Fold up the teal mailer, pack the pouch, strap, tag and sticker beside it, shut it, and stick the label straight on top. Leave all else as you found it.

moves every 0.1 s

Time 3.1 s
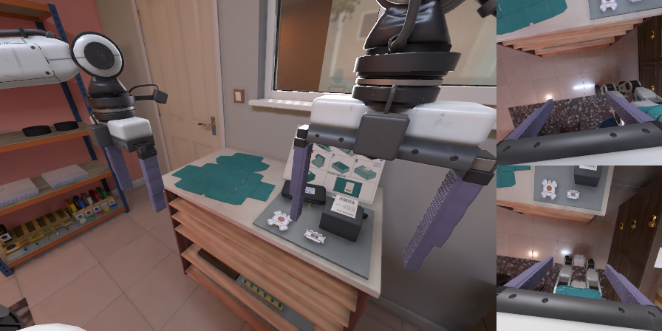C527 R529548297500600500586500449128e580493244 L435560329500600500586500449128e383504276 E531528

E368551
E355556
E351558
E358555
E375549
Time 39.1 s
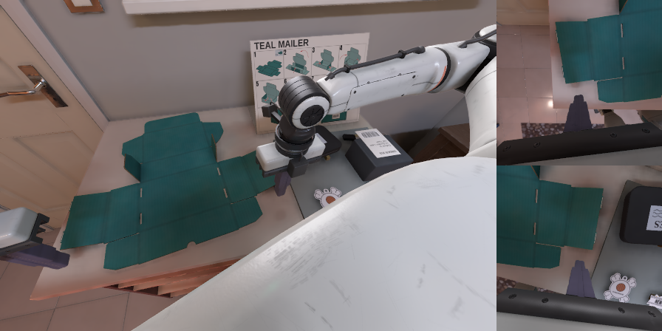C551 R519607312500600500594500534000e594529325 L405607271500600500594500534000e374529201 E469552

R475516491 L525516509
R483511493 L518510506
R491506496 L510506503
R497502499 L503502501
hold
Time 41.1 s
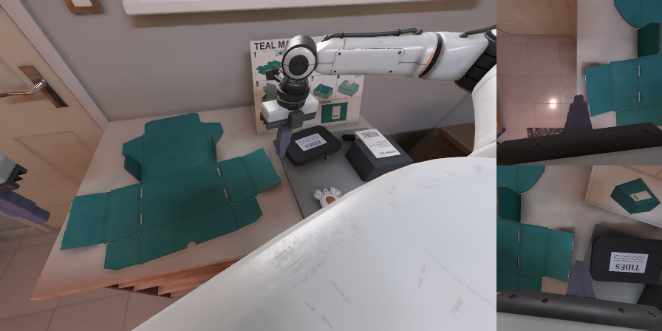C551 R524605344500600500594500534000e596529324 L380605292501600499594499534000e377529218 E469552

R500528500e498510502 L500528500e500511501
R499520500 L500521500
R499509500 L500510500
hold
hold
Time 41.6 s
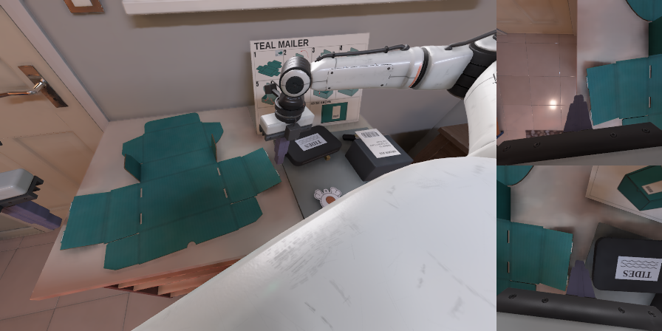C551 R524612344500600500594500534000e595531324 L380612292501600500594499534000e377532218 E469552

hold
R500506500 L501506501
R499512500 L502512501
R499513500 L501513501
R498509499 L501509501
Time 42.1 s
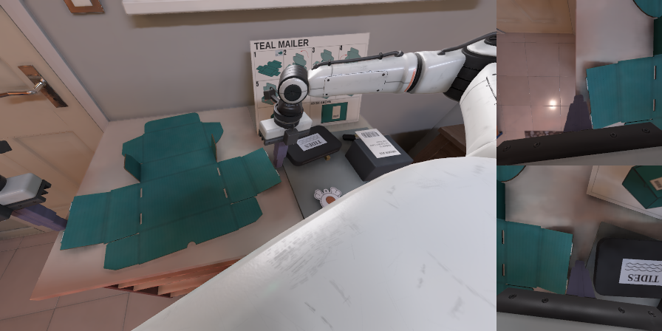C551 R524616344500600500594500534000e595532325 L381616293501600500594499534000e377533219 E469552

R495505498 L505505502
R491502497 L509502503
R492500497 L508500503500501500500
R494498498 L506498502
R495490498 L506490501
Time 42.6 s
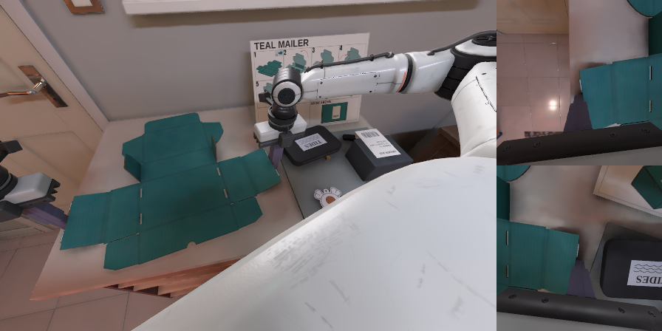C551 R520616343501600500594499534000e592533326 L384616294500600500594500533000e378534220 E469552

R492480498 L508480502
R487470496 L512470505
R482463493e488486506 L518463507e504481507
R475461491e480482508 L525460509
R468461489e473481510 L531461511
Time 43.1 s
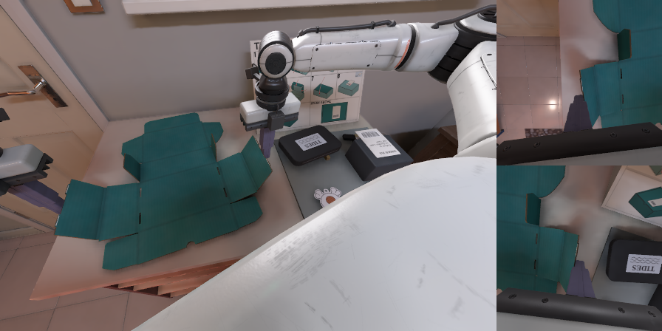C551 R510598339500600500594500534000e586526329 L394597297500600500594500533000e379526223 E469552

R464465488 L535466513
R462471487 L538471514
R464478487 L536478513
R467484488 L533484511
R474491491 L526490509
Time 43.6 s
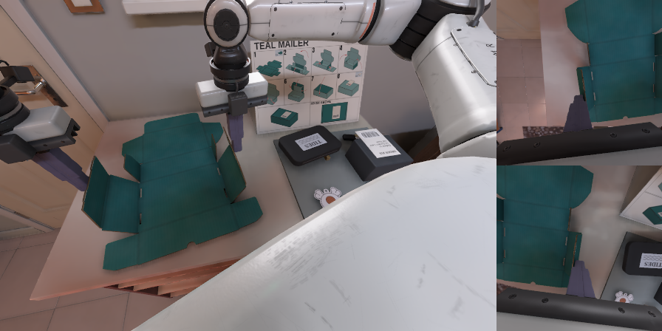C551 R491585332501600500594499534000e567519333 L413585304500600500594500533000e385519233 E469552

R485497495 L515496506
R511505504 L489505496
R535512513e536506494 L465512487e486505478
R546518516 L454518483e484508472
R547520515 L454520483e486511474
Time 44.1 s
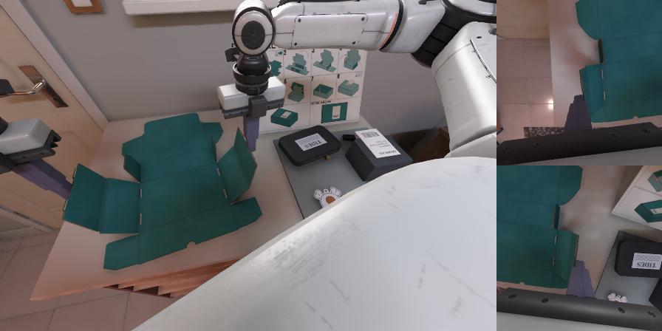C551 R504590337500600500594500534000e577521332 L400590300501600500594499533000e382521228 E469552

R546522513 L456523481e488511475
R545522506 L461522477
R537517486 L479517466
R528512466 L499512456
R521508455 L512508452
